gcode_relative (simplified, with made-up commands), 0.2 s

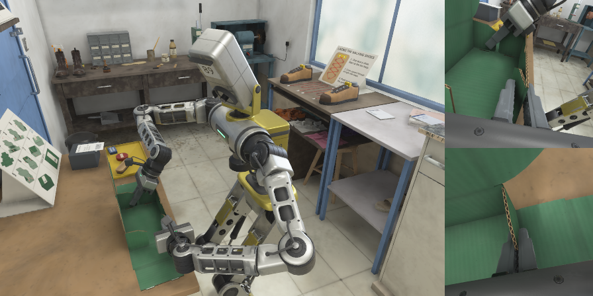R 451 -39 858, 59 1 -81, 1 -100 0, 2. L 367 145 876, 2 -98 -21, -100 -2 0, 13. Base. Camera 488 925 1563, -33 -81 -48, -92 39 -1

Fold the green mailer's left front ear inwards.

T1 G91 G1 X0.0 Y0.0 Z0.0 A0.0 B0.0 C0.0 S0.0
T2 G91 G1 X-0.8 Y0.4 Z0.0 A-0.1 B0.0 C0.2 S30.2
